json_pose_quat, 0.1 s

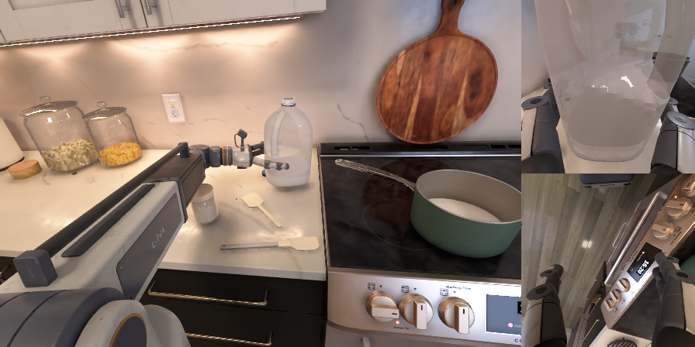R 663 -12 161, 0 0 -100, 0 100 0, 126, tips 0 -75 146, 12 74 147, -12 74 147. L 486 681 117, 97 -22 -12, -22 -97 0, 122, tips 0 74 145, 12 -64 149, -12 -65 148. Camera 213 7 483, 25 82 -51, 94 -34 -8
{"right": {"position": [0.663, -0.012, 0.161], "rotation": [0.001, 0.000, -1.000, 0.001], "gripper": 0.126, "thumb": [0.000, -0.075, 0.146], "index": [0.012, 0.074, 0.147], "middle": [-0.012, 0.074, 0.147]}, "left": {"position": [0.486, 0.681, 0.117], "rotation": [0.074, 0.743, -0.084, 0.660], "gripper": 0.122, "thumb": [0.000, 0.074, 0.145], "index": [0.012, -0.064, 0.149], "middle": [-0.012, -0.065, 0.148]}}

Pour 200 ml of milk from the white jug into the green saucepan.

{"right": {"rotation": [0.001, 0.000, -1.000, 0.000]}, "left": {"position": [0.486, 0.680, 0.123], "rotation": [0.076, 0.739, -0.082, 0.665], "gripper": 0.107, "thumb": [0.000, 0.045, 0.151], "index": [0.012, -0.041, 0.152], "middle": [-0.012, -0.035, 0.151]}}
